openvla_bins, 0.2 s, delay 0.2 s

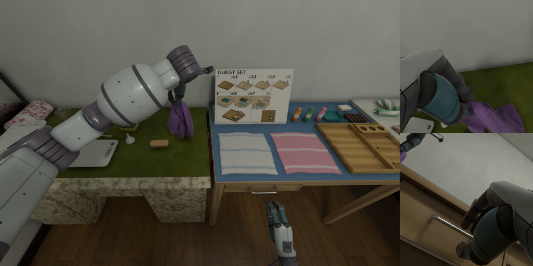R 311 335 703, -1 -53 85, 0 -85 -53, 26, tips 21 35 153, 30 81 154, 5 81 154. L -102 -143 701, -5 63 78, 53 67 -51, 0, tips 18 -45 153, 30 -62 155, 6 -65 156. Base. Head 0 46. Camera 1394, 0 -70 -72

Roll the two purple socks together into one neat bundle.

128 128 128 128 128 128 56 128 128 128 128 128 128 128 128 128 132 154 128 130 128 130 0 128 128 128 128 128 128 128 128 128 128 128 128 128 128
